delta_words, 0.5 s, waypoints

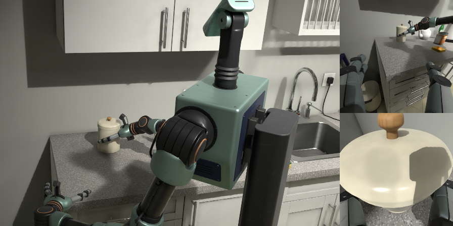R -232 884 1817, -79 47 38, 44 0 90, 112, tips 0 -66 145, 12 63 147, -12 64 147. L -309 849 1279, 5 18 98, 100 0 -6, 126, tips 0 74 146, 12 -73 147, -12 -73 147. Camera 950, 3 38 93, 100 -7 0

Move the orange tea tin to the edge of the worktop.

R right 42 up 25 near 18 tipaway 0 open 14t500492500i500510500m500509500 L right 0t500500500i500500500m500500500
